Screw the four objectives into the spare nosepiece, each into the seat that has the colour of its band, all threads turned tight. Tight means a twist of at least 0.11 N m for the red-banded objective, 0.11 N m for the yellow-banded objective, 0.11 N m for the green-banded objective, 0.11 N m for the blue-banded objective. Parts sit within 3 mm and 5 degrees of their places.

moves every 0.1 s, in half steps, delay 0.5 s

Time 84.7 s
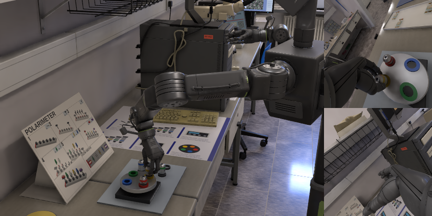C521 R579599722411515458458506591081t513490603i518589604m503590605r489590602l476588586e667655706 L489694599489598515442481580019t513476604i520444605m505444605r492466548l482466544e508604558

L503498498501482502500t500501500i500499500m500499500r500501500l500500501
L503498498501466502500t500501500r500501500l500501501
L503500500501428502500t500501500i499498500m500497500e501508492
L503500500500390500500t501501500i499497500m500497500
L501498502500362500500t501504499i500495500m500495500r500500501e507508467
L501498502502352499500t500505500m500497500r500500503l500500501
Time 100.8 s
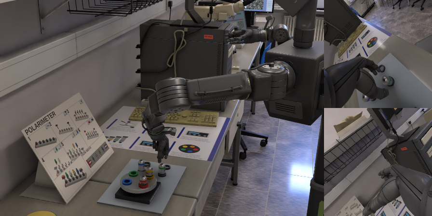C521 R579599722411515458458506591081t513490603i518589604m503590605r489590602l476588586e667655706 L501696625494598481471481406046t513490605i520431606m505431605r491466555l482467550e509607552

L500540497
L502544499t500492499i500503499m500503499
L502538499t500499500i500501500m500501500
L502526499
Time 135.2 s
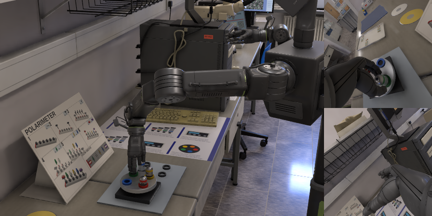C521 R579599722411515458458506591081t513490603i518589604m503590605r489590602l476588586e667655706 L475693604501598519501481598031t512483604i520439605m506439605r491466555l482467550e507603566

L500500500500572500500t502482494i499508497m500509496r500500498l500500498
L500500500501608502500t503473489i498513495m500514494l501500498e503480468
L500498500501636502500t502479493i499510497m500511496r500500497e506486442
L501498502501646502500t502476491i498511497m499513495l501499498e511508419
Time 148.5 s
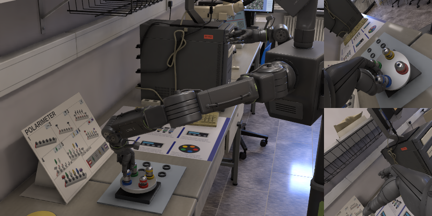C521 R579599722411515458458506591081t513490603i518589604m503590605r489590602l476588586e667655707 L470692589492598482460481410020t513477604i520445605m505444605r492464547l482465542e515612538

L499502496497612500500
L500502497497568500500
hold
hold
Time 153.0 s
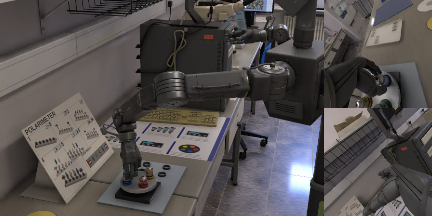C521 R579599722411516458458506591081t513490603i518589604m503590605r489590602l476588586e667655706 L470692589494598518469481593030t513482605i520439605m506439605r492466555l482467550e508604557

L502498499500504500500i500505500
L502498499500506500500t499495500i500505500m500504500
L502498499500516500500t499500500i500501500m500504501
L502498499500534500500m500504501
L502500499501572502500t501489497i499507498m500504498l500500499
L500500500501610502500t502478493i499512497m499508496r500500497l500500498
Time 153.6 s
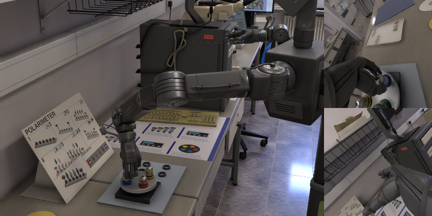C521 R579599722411515458458506591081t513490603i518589604m503590605r489590602l476588586e667655706 L470692589494598518468481593025t513479605i520442605m506441605r492466555l482467550e508604558

L498500501501636502500t502478493l501500498e511480454
L498498501500648500500t502476491i499512496m499509496l501500498e516492435
Re500500500 L501500502500650500500t502474490i498514495m500511495r500500498l501500498e524514419
L501500502501650502500t503472488i498516494m500512494r500500498e534532406
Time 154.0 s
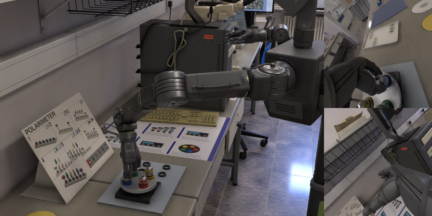C521 R579599722411515458458506591081t513490603i518589604m503590605r489590602l476588586e667655706 L470692589497598519480481596023t513479605i520443606m506444606r492466555l482467550e508603557

L501498502501650502500t503473489r500500498l500500498
L502498503501650502500m500513495r500500498l500500498e538522421
L502498503501650502500r500500498
L502498503501648502500
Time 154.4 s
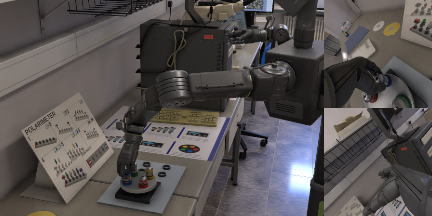C521 R579599722411515458458506591081t513490603i518589604m503590605r489590602l476588586e667655706 L470692589511598516553481583019t513476604i520444605m504444605r492466552l483467548e510601550

L504498502501642502500r500499498l500499498
L504498502501634502500
L504498502501628502500
L504498502502624499500
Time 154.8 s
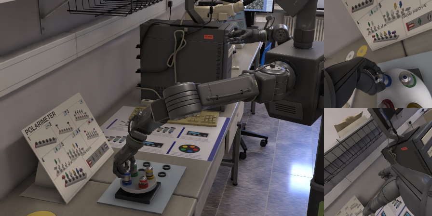C521 R578599721411516458458506591081t513490603i518589604m503590605r489590602l476588586e667655707 L470692589519598502597481512019t512476604i521445605m505444605r492466550l482467545e515605535

L504498499502626499500t505473489i496515495m500514494r499499499l500499499
L504498499502634499500
L506498501502642499500
L507498500502648499500
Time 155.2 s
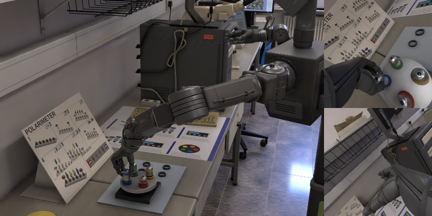C521 R578599722411516458458506591081t513490603i518589604m503590605r489590602l476588586e667655706 L470692589514598487575481436019t512476604i521445605m505443605r492465548l482466543e519605528

L507498500500650497500
L509500498499650498500e467516585
L508500497500650500500e470510586
L508500497500650500500e472492589
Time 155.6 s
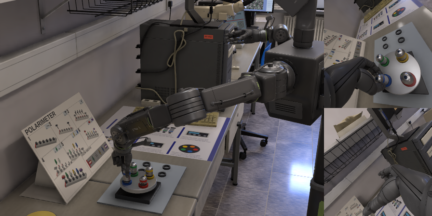C521 R579599722411516458458506591081t513490603i518589604m503590605r489590602l476588586e667655706 L469692589501598480511480403019t513475604i520443605m505444605r491464547l482465543e518608530

L505500496500652500500e473478593
L504498495498652501500e476460588
L502498496498636501500e484458572
L501498494498592501500
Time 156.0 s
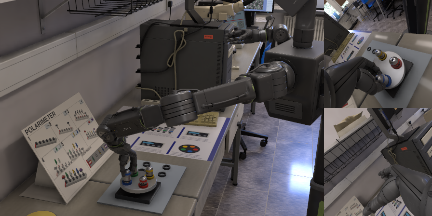C521 R578599722411516458458506591081t513490603i518589604m503590605r489590602l476588586e667655706 L470692589487598486432481429019t513476604i520444605m505444605r491464547l482465542e513612541

hold
L502498496498514501500t501477491i499513496m500509496
Lt501478492i499512496
Lt501475490i498514495m500510495
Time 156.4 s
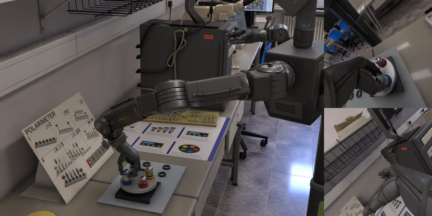C521 R579599722411515458458506591081t513490603i518589604m503590605r489590602l476588586e667655706 L470692589481598501402481496019t514477604i519445605m505445605r491464547l482465542e509609555

Li498513496m500510496
Lt501488497i499506498m500505498
L502498499500496500500t501500500i501500500m500499500
L502498499500486500500t501501500i500499500
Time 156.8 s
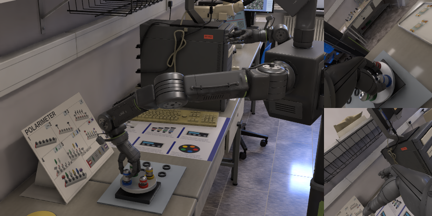C521 R579599722411515458458506591081t513490603i518589604m503590605r489590602l476588586e667655706 L470692589483598507409481536019t513477604i520445605m505445605r491464547l482465542e508606560

L502498499500472500500t501502500i500498500m500498500
L502498499501438502500t500502500i500497500m500497500
L501498502501398502500t500503500i500496500m500496500e502504476
L501500502500368500500t500504500i500496500m500496500r500500503l500501503
L501500502502354499500t500503500m501498500r500501503e515512434
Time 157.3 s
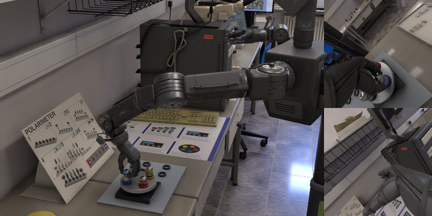C521 R579599722411515458458506591081t513490603i518589604m503590605r489590602l476588586e667655706 L470692589483598507408481536021t512478605i520444605m505445605r491464547l482465542e508606560

L501498502502350499500t500501500r500502506l500502505
L500498500503348500500r500500503l500501502e527510407
L498496501503348500500r500500503
L498496501503348500500r500500502l501500501
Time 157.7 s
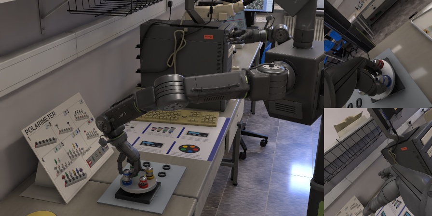C521 R579599722411515458458506591081t513490603i518589604m503590605r489590602l476588586e667655706 L470692589481598501402481507027t513480605i520441605m505441605r491464547l482465542e508607558

L500496500503350500500r500500502
L500496500503354500500e532490436
L500496500503360500500r500500501l500500501
L501496502503368500500l500500501e522498463
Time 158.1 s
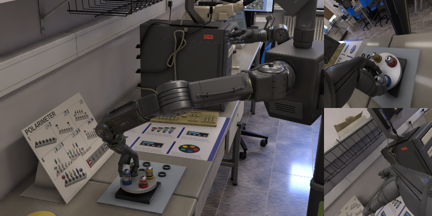C521 R579599722411515458458506591081t513490603i518589604m503590605r489590602l476588586e667655706 L470692589486598486431480431031t513483605i520439605m505439605r491466552l481467547e511608546

L501496504503374500500l500500501e519510473
L501498502503370500500r500501501l500500502
L499498498501364502500
L498498497500356503500
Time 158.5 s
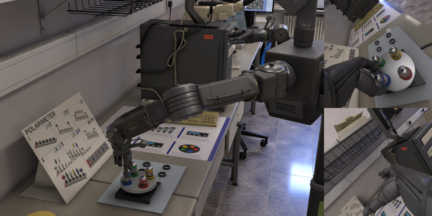C521 R579599722411515458458506591081t513490603i518589604m503590605r489590602l476588586e667655706 L470692588502598480509480403031t513483605i520439605m506439605r491465554l482467548e516606533

L498498497500350503500
L499498498500348503500
L500498497500348503500e469508561
L502498496498348501500e464502575
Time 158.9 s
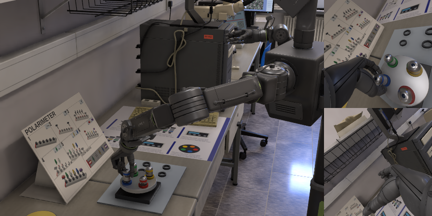C521 R579599722411516458458506591081t513490603i518589604m503590605r489590602l476588586e667655707 L470692589516598487574479435031t513483605i520438605m506439605r491466555l482467549e519607528

L503498498497348500500e462486586
L505500496499348498500e463474593
L505498496499348498500e467468595
L503496498497348500500e475480587
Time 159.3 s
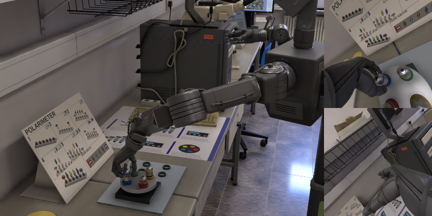C521 R579599722411516458458506591081t513490603i518589604m503590605r489590602l476588586e667655707 L470692589520598503597480513031t513483605i520438605m506439605r491467556l482467550e517609531

L504494499497356500500e481486577
L503496500499396498500
L503496500499444498500
hold
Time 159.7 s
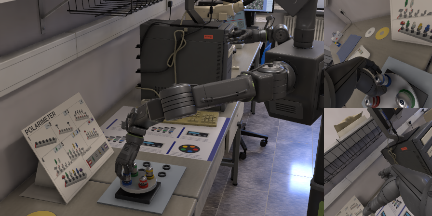C521 R579599722411515458458506591081t513490603i518589604m503590605r489590602l476588586e667655706 L470692589510598517552480583031t513483605i520438605m506439605r491467556l482467550e512608544

hold
hold
hold
Lt500494500i500505500m500504500
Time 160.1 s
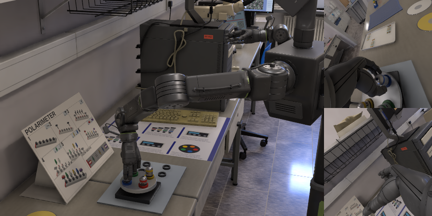C521 R579599722411516458458506591081t513490603i518589604m503590605r489590602l476588586e667655706 L470692589495598519475481595031t513483605i520438605m506439605r491467556l482467550e508604556

hold
L502498499500504500500i500505500m500504500
L502498499500506500500i500505500m500504500
L502498499500518500500t500500499i499500500m500504501
L502500499501534502500t500495499i499503500m500501500e501490494
